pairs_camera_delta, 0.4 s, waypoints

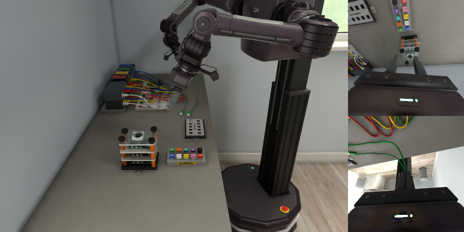R 102 -255 1531, 58 80 18, 27 -40 88, 2. L -1 -46 919, -34 78 52, -26 46 -85, 40. Base. Camera 640, -3 -88 -47

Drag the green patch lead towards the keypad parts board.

R: position x=+6 y=+38 z=+83 rotation rx=+3.9 ry=-7.0 rz=+3.1 grip=-2 | L: position x=+0 y=+0 z=+0 | base forward=+0 left=+0 turn_left=+0.0
